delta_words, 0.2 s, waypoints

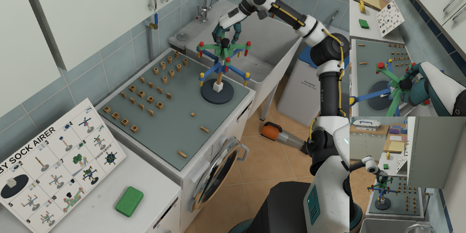R 208 739 964, 1 100 -1, -100 1 -9, 42, tips 15 19 124, 24 77 125, 6 77 125, -10 40 60, -21 40 55. Base. Camera 1901, 0 79 62, 100 0 0

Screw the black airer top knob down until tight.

R left 1 up 2 ccw 16 close 1t500499500i500498500m501499500r500500503l500499504 B500500500
